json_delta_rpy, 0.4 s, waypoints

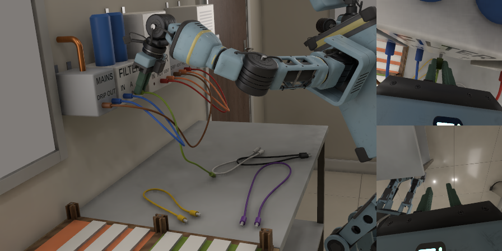R 369 -340 230, 0 1 -100, 44 -90 -1, 35. L 479 695 348, 42 15 -90, 33 -94 -1, 15. Base. Camera -551 1588 613, 66 -70 -28, -74 -67 -7

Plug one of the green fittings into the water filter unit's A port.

{"right": {"position": {"x": 0.5, "y": 0.2, "z": -0.2}}, "left": {"position": {"x": 16.2, "y": 4.6, "z": 0.2}, "rotation": {"roll": 0.0, "pitch": -0.2, "yaw": -0.1}, "grip": 0.00}, "base": {"forward": -0.1, "left": -0.1, "turn_left": 0.0}}
